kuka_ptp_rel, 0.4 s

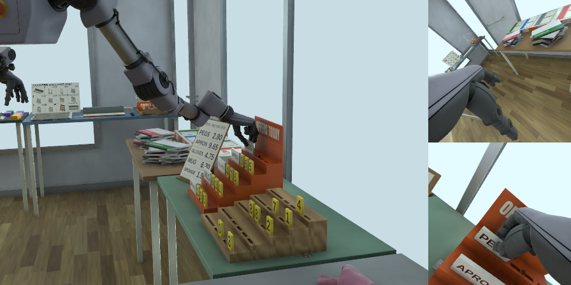R joints 30 17 38 -40 -41 77, 598 -564 198, 13 -23 -96, 52 -81 26, 0, tips 15 39 124, 21 54 125, 5 53 125, -12 43 56, -28 40 51. L joints 24 24 90 24 -77 0, 593 425 346, 0 0 -100, -100 0 0, 96, tips 15 12 123, 26 -105 124, 5 -106 125, -16 -106 122, -40 -102 103. Torso joints 715. Base. Camera -1168 -868 547, 95 24 -19, 24 -97 -2

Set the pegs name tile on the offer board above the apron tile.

R: PTP_REL {A1 2.01, A2 0.14, A3 -2.21, A4 3.28, A5 -0.27, A6 -3.28}
R: GRIP(0.0)
